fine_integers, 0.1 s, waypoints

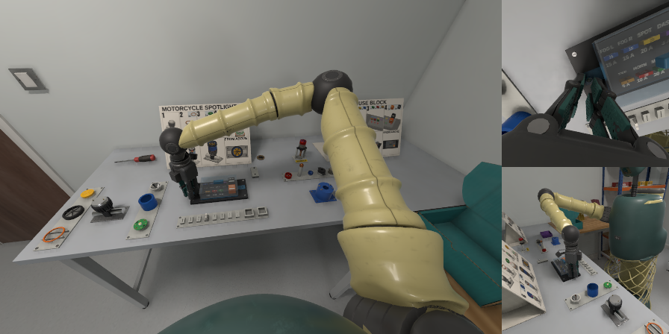R 646 38 35, 0 0 -100, -79 -62 0, 15. Base. Head -20 39. Camera 131 -30 535, 73 -27 -63, -34 -94 0
64643,3751,3463,-28237,13749,-69,1463,0,0,0,-3496,6803

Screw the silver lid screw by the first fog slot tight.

64081,3175,3412,-30434,7708,-60,1466,-69,1,5,-3399,6794
